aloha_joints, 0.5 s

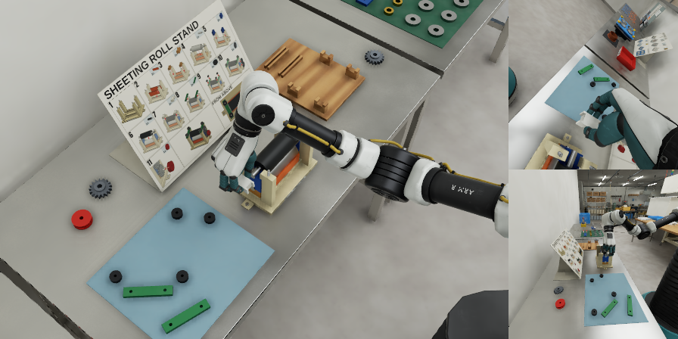R joints 46 39 75 58 -104 -50, 527 -453 166, -9 -10 -99, 65 75 -13, 20, tips 15 29 124, 24 64 126, 6 64 125, -10 42 56, -22 42 51. Torso joints 344. Base. Camera 517 264 1233, -1 -57 -82, -100 3 0
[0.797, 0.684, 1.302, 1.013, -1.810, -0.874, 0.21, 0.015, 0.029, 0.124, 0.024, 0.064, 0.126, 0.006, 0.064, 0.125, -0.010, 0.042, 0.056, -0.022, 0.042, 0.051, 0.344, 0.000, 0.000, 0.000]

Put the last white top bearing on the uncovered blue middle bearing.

[0.827, 0.760, 1.145, 1.022, -1.831, -1.065, 0.06, 0.017, 0.044, 0.121, 0.023, 0.056, 0.124, 0.006, 0.058, 0.122, -0.011, 0.042, 0.057, -0.022, 0.042, 0.051, 0.344, 0.000, 0.000, 0.000]
